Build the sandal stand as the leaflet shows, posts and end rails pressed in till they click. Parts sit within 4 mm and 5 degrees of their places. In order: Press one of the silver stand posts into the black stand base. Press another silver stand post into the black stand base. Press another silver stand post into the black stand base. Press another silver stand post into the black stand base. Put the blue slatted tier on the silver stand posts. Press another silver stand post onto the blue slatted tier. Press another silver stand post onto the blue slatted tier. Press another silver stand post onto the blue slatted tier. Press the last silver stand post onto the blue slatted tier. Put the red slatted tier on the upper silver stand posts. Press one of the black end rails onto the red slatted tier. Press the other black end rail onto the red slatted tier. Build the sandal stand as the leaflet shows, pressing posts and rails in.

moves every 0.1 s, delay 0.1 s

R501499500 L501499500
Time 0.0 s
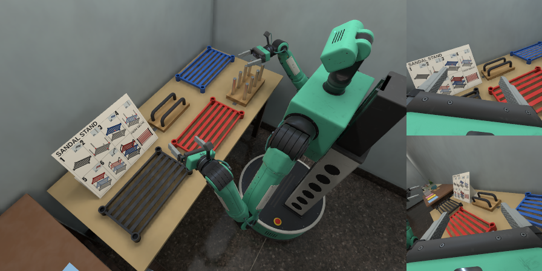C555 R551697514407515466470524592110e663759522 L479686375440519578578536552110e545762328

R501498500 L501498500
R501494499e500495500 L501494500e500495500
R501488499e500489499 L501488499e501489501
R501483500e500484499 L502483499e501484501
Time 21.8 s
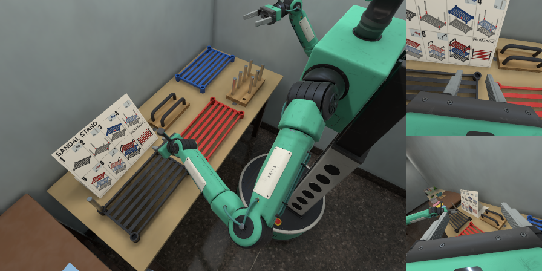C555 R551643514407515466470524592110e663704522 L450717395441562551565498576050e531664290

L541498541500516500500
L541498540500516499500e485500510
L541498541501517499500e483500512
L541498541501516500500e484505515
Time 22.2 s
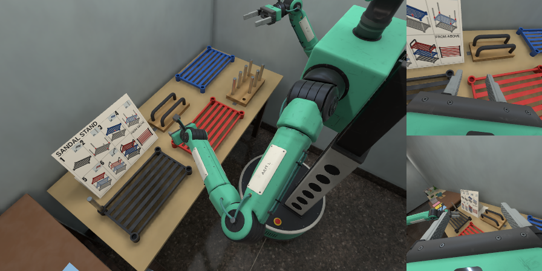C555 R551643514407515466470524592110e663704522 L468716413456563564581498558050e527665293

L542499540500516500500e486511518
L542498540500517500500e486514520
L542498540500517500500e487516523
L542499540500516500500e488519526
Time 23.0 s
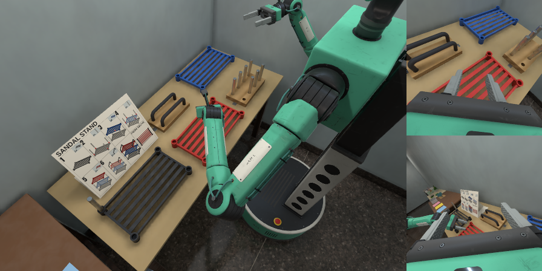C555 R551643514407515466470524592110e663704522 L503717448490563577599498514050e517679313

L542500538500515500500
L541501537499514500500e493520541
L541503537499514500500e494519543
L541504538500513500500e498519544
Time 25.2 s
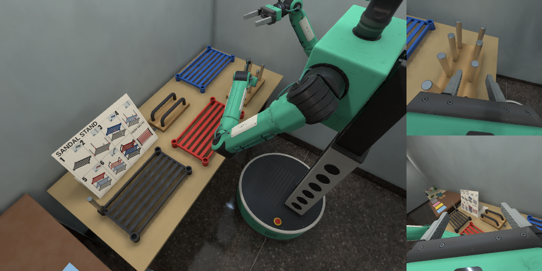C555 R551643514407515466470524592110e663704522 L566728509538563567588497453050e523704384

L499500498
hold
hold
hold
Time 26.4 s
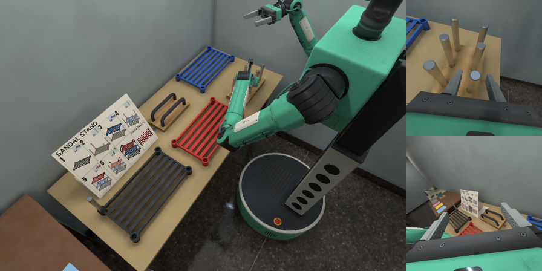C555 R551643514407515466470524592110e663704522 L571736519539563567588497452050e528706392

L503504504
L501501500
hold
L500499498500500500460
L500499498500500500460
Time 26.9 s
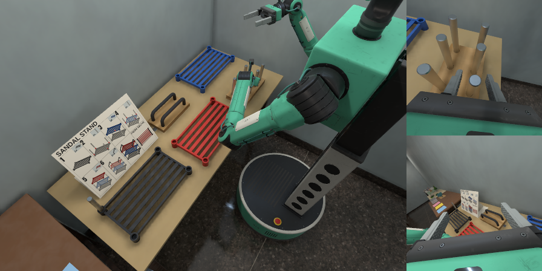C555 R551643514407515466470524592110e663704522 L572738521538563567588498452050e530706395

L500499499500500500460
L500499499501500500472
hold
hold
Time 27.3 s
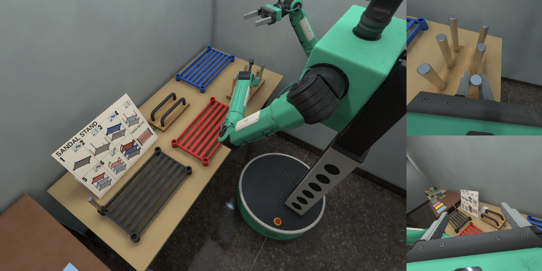C555 R551643514407515466470524592110e663704522 L572738521538563567588498452019e530706395

L500498499
L500490499
L499481498
L496476495500499500500
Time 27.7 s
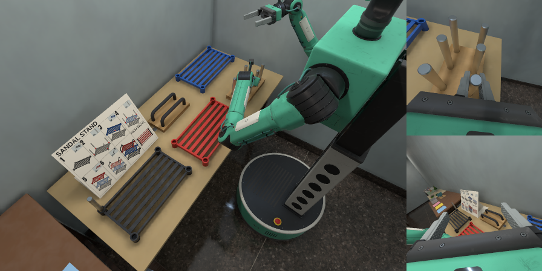C555 R551643514407515466470524592110e663704522 L572737521538563567588498452019e530706395

L490474490500497500500
L477475481499494500500
L466477472500492500500
L462479468501492500500
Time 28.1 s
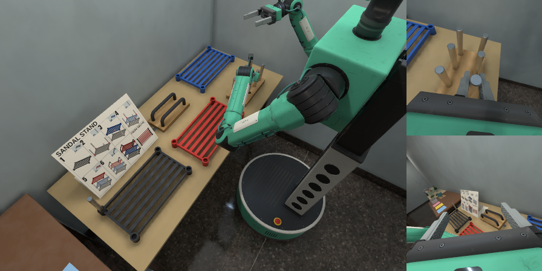C555 R551643514407515466470524592110e663704522 L567726516535564569590498456019e526705391

L462480468500491500500
L461482468500490499500
L461484468500489499500
L459486467500489500500
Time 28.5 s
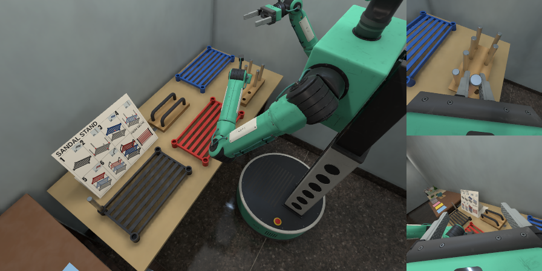C555 R551643514407515466470524592110e663704522 L550718502525563573595498469019e519703375

L458489466500488500500
L458493466501487500500
L458496466501486500500
L458498466500485500500
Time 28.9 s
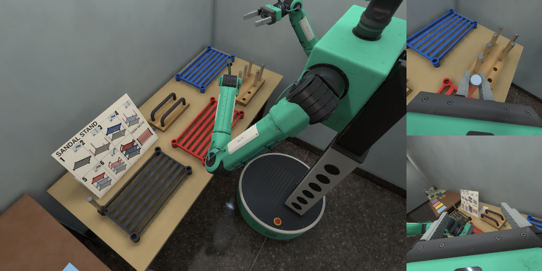C555 R551643514407515466470524592110e663704522 L532713488512563577599497487019e516700357

L457499466500485500500
L457500466500485500500e500489464
L457500465500485500500e501488465
L458499465500485500500e503489468
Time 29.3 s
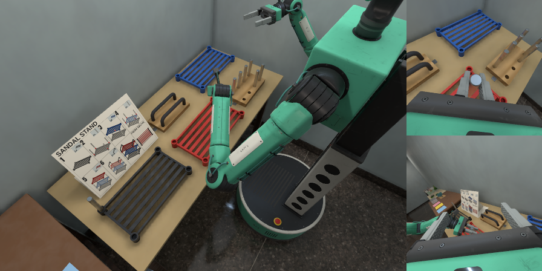C555 R551643514407515466470524592110e663704522 L513713473495563577600497509019e516696340

L457500465500485500500e505489469
L458500465500485500500e505488471
L458501464500485501500e505488473
L458503464500486501500e505488475
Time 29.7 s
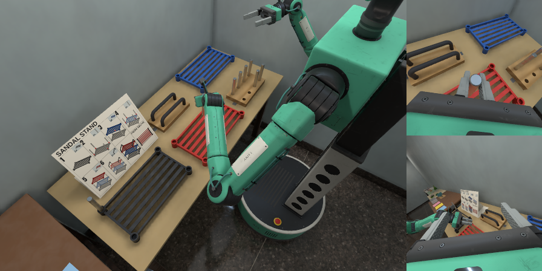C555 R551643514407515466470524592110e663704522 L495713457478563574595497531019e518691326

L459504465500487500500e505488477
L459506465500487500500e504488479
L459508465500488500500
L460511465500489500500
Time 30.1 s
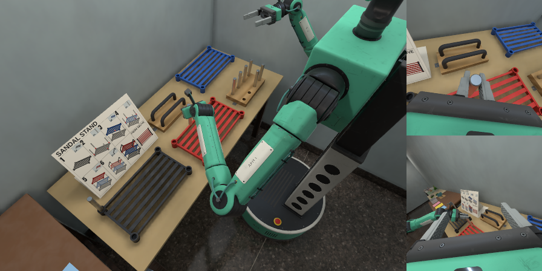C555 R551643514407515466470524592110e663704522 L476715442463563568587497549019e520685315

L461512465500490500500
L462512466500491500500
L464511468500492501500e500489490
L472509474500493501500
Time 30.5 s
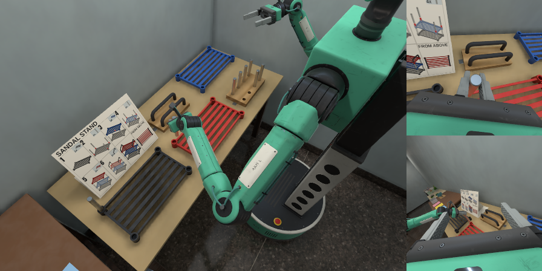C555 R551643514407515466470524592110e663704522 L458720426454563562579497562019e522680308

L481505482500495500500
L491502491
hold
hold
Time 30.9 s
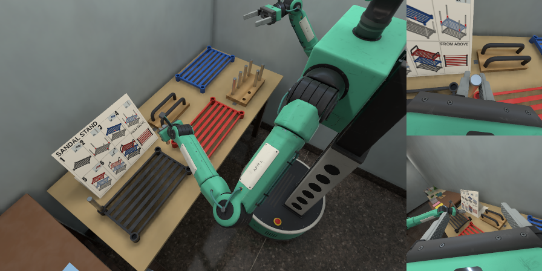C555 R551643514407515466470524592110e663704522 L449723418449563559574497567019e522677306

hold
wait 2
L502499501
L503498501
L502498501
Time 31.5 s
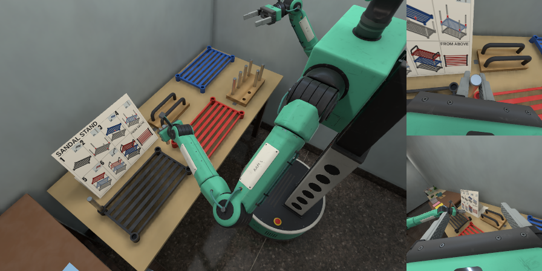C555 R551643514407515466470524592110e663704522 L449723418449563559574497567019e522677306

hold
hold
hold
L493500496
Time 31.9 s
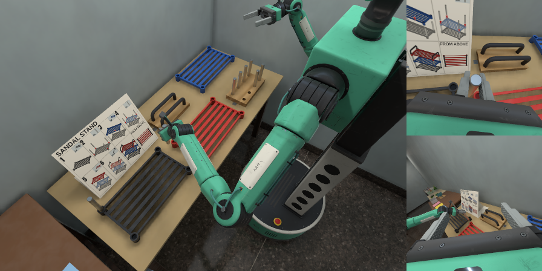C555 R551643514407515466470524592110e663704522 L449723419449563559574497567019e522677306

L483502492499500500500
L473504489
L468506488499499500500
L476510490
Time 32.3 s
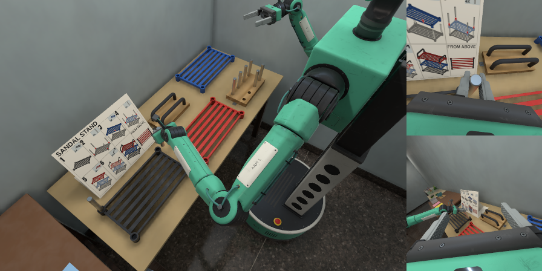C555 R551643514407515466470524592110e663704522 L440724415449564558574498568019e519675307

L488512495499500500500
L497512499
L501512500
L502513500
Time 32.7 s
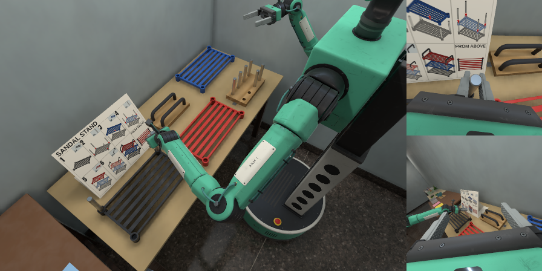C555 R551643514407515466470524592110e663704522 L435730413449564557574498568019e516675309

L501514500
L501513500
L502516499
L502517499
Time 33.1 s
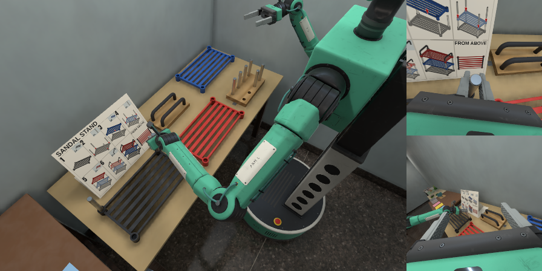C555 R552642514407515466470524592110e663704522 L435733413448563558573499568019e517677310

L501516499
L501511499
L501505499e496496500
L501499499e496494498
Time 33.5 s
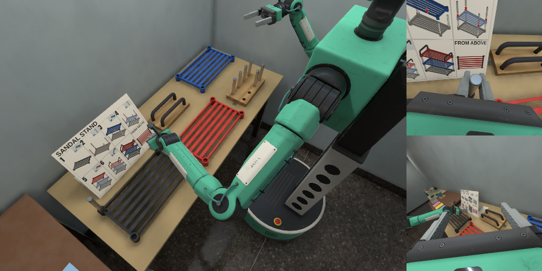C555 R551643514407515466470524592110e663704522 L435733413448563558573498568019e518678311

L501495499
L501494499
hold
hold
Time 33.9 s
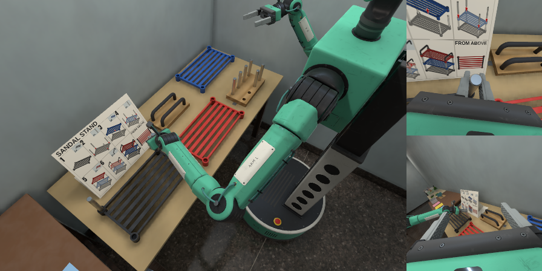C555 R551643514407515466470524592110e663704522 L435733413449564557573498568019e517676310

hold
L501500500
L501502500499500500531
hold
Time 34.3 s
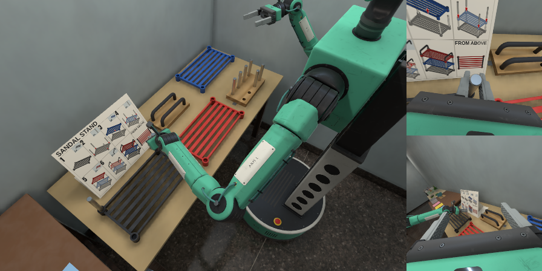C555 R551642514407515466470524592110e663704522 L435733413449564557573498568019e517676310

hold
hold
L502498499
L507492493
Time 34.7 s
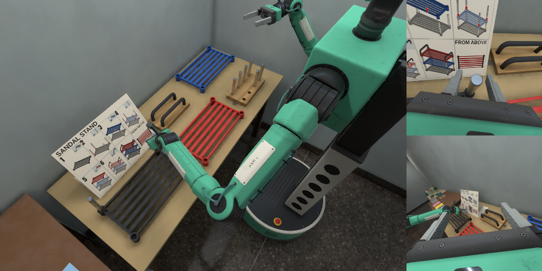C555 R551643514407515466470524592110e663704522 L435733413449564557573498568050e517676310

L513485488
L519477488500501500500
L524472495500502500500
L529470511501505500500
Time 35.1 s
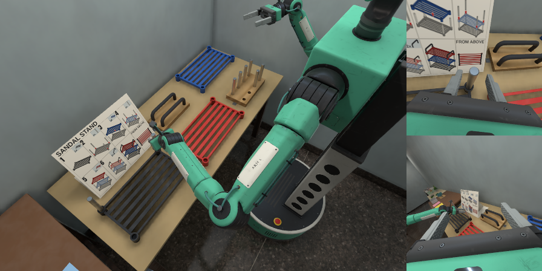C555 R551642514407515466470524592110e663704522 L441726409450564557574498567050e519671304

L534471526501508500500
L539480534500510500500e494501506
L543491538500512500500e494508511
L544497539500513500500e496516515
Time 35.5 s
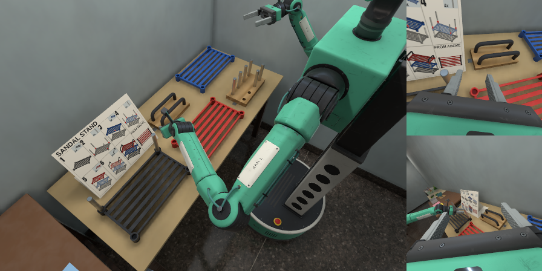C555 R551643514407515466470524592110e663704522 L456716421457564563582498557050e518667302

L545498539501513500500e498520518
L544498539501512500500e497520520
L545499538500512500500
L545499538500513500500
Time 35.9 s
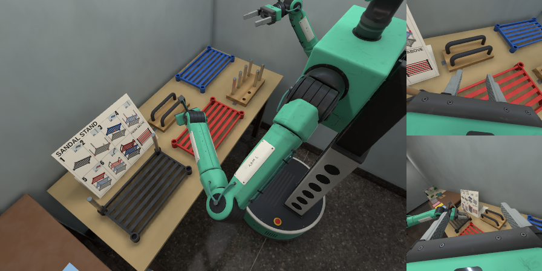C555 R551643514407515466470524592110e663704522 L475716438470564571591498541050e517675309

L545498538501513500500
L545498538501513500500
L545499538500513500500e496520532
L544499537500512500500e496518534
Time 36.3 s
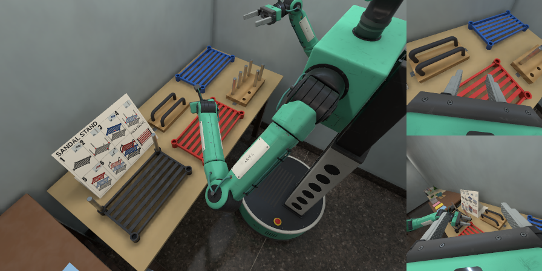C555 R551643514407515466470524592110e663704522 L494716455484564576597498523050e516685321

L544499537500512500500
L545498537500512500500
L545498537501513500500
L545499536501513500500
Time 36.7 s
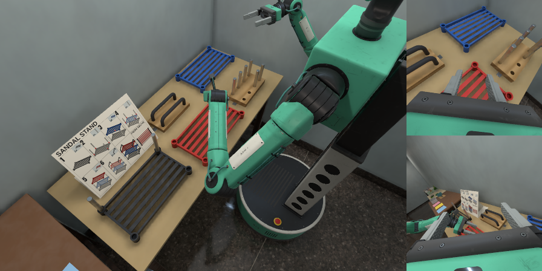C555 R551643514407515466470524592110e663704522 L513716471498564577600497505050e515694336

L545499536500512500500
L544498536500512500500e500510543
L544499536500512500500e500507544
L544499535500513500500
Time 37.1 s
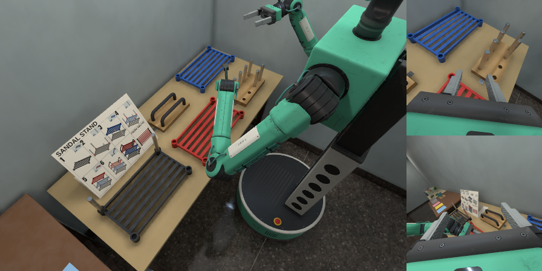C555 R551643514407515466470524592110e663704522 L532716488512563577599497486050e516700354

L544499535500513500500
L544499535501512500500
R501499499 L545499535501512500500
L544502534500512500500
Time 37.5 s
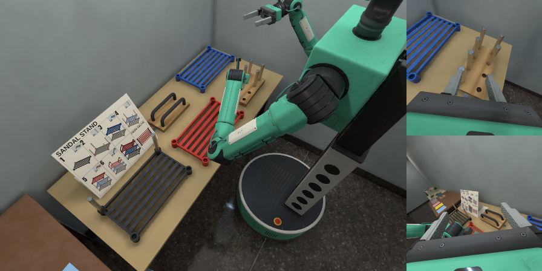C555 R551643514407515466470524592110e663704522 L551717504527563573595497468050e518702374

L542507533500512500500
L539517531500511501500
L535524527500510500500
L525523519501507500500
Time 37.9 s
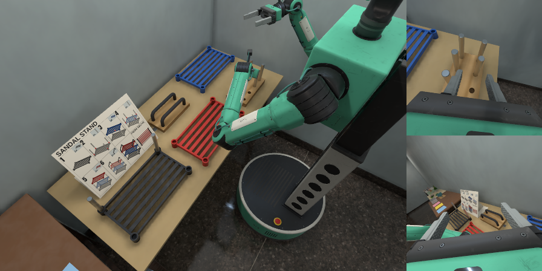C555 R551643514407515466470524592110e663704522 L569722519539563567588497452050e523702393

L516518511501504500500
L507509504
L502503500
L500500498500500500500
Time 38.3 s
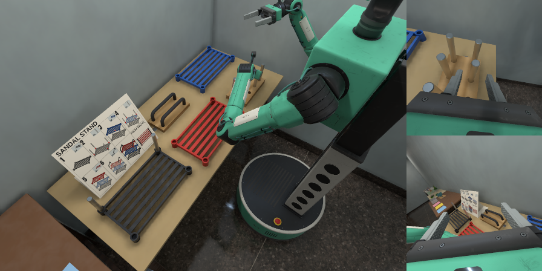C555 R551643514407515466470524592110e663704522 L575729524543562566585497447050e528703400

hold
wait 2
L499499498
L498499498
hold
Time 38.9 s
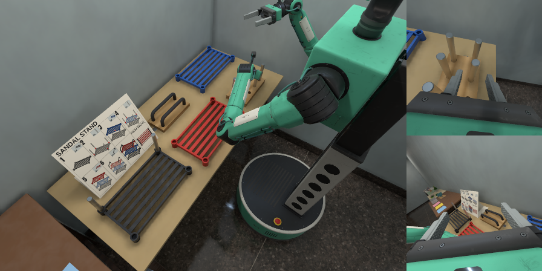C555 R551643514407515466470524592110e663704522 L575729524543562565585497447050e528703399

hold
hold
L505503504
L509507510
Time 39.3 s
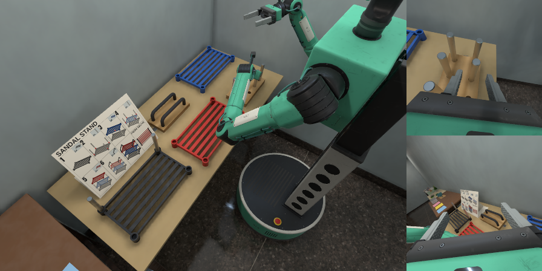C555 R551643514407515466470524592110e663704522 L574729524543562566585497447050e528703399

L512510514
L512511515
L510511514
L508510512
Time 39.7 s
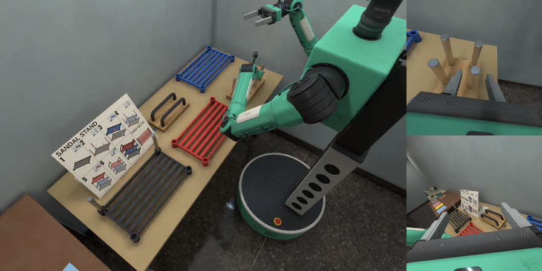C555 R551643514407515466470524592110e663704522 L580734531543562565585497447050e532703405

L507509509
L506507507501501501500
L504504503
hold
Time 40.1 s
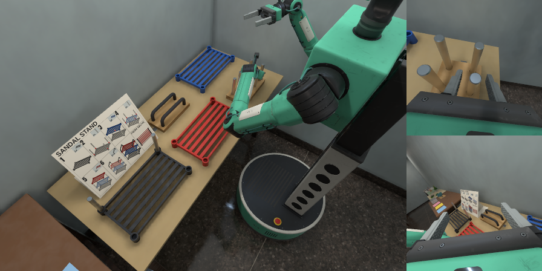C555 R551643514407515466470524592110e663704522 L582738535543562565585498447050e536703410

L500499499
L500498499500499500460
L500498499500499500460
L500499499500500500460
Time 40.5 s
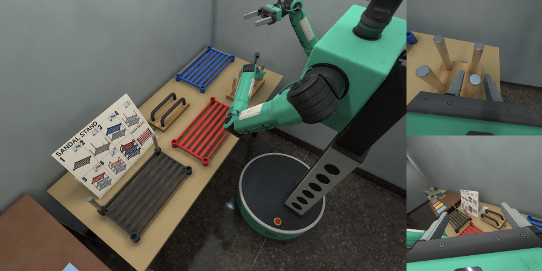C555 R551643514407515466470524592110e663704522 L582738535542562566585498447031e536703410

hold
hold
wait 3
L500490498
L499480497
